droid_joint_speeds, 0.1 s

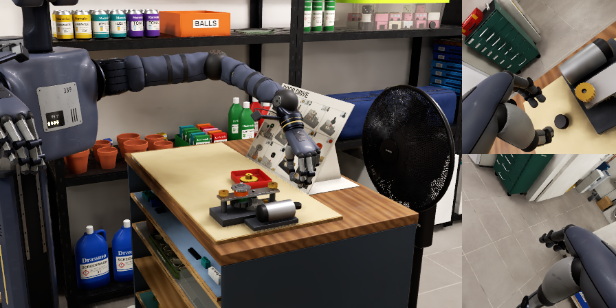R joints 3 114 15 121 97 -62 39, 455 -353 306, 0 0 -100, 100 0 0, 96, tips 15 -12 123, 21 106 124, 4 106 125, -13 107 122, -28 104 102. L joints 98 60 -112 79 109 -40 -20, 627 368 94, 0 0 -100, -86 50 0, 39, tips 15 -20 124, 24 -74 125, 6 -74 125, -10 -40 65, -21 -40 59. Torso joints 662. Base. Camera 1283 -883 590, -55 78 -29, 82 58 0

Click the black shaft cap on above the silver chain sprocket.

[-0.01, 0.01, 0.01, 0.00, 0.00, 0.01, 0.00, 0.00, 0.000, 0.000, 0.000, 0.000, 0.000, 0.000, 0.000, 0.000, 0.000, 0.000, 0.000, 0.000, 0.000, 0.000, 0.000, -0.05, -0.02, 0.01, -0.03, 0.00, 0.03, -0.02, 0.56, 0.000, 0.000, 0.000, 0.000, 0.000, 0.000, 0.000, 0.000, 0.000, 0.000, 0.000, 0.000, 0.000, 0.000, 0.000, 0.000, 0.000, 0.000, 0.00]
